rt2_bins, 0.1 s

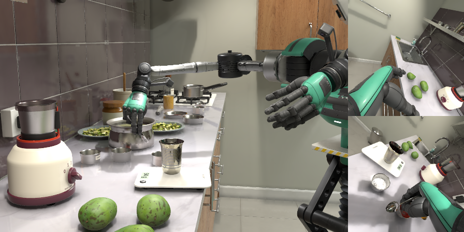R 431 -595 1004, 6 -8 -100, 69 72 -2, 0, tips 15 44 124, 24 53 125, 6 54 125, -10 41 60, -22 40 54. L 441 7 1176, 55 -71 -44, -74 -66 15, 96, tips 15 12 123, 21 -106 124, 4 -106 125, -13 -107 122, -28 -104 102. Camera 1128 585 1318, -58 -80 -19, -81 59 0

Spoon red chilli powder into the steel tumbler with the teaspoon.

0 137 126 130 124 126 128 255 128 128 128 127 127 128 128 128 128 128 128 128 128 128 128 128 128 128 128 128 128 0 128 128 128 128 128 128 128 128 128 128 128 128 128 128 128
